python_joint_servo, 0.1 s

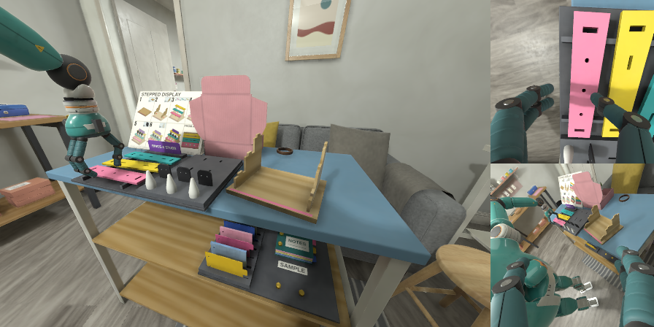R joints 71 62 -13 111 125 -82 97, 381 -94 412, -8 83 -55, 88 -20 -43, 126, tips 0 -75 146, 12 74 147, -12 74 147. L joints 91 128 -123 100 -72 52 6, 178 651 59, -1 0 -100, 88 47 -1, 55, tips 0 36 145, 12 -36 147, -12 -36 146. Torso joints 467. Base. Head 46 23. Camera 172 66 251, 64 66 -40, 72 -70 0
right.servo_j([1.231, 1.076, -0.228, 1.937, 2.176, -1.431, 1.687])
right.gripper.move(0.126)
right.move_thumb(0.000, -0.075, 0.146)
right.move_index(0.012, 0.074, 0.147)
right.move_middle(-0.012, 0.074, 0.147)
left.servo_j([1.593, 2.242, -2.142, 1.740, -1.262, 0.910, 0.107])
left.gripper.move(0.055)
left.move_thumb(0.000, 0.036, 0.145)
left.move_index(0.012, -0.036, 0.147)
left.move_middle(-0.012, -0.036, 0.146)
torso.move(0.467)
base.move(0.000, 0.000, 0.000)
head.move(0.800, 0.409)

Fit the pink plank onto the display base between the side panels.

right.servo_j([1.230, 1.077, -0.227, 1.938, 2.177, -1.431, 1.688])
left.servo_j([1.599, 2.196, -2.148, 1.690, -1.232, 0.911, 0.093])
left.gripper.move(0.056)
left.move_thumb(0.000, 0.037, 0.145)
left.move_index(0.012, -0.035, 0.147)
left.move_middle(-0.012, -0.035, 0.146)
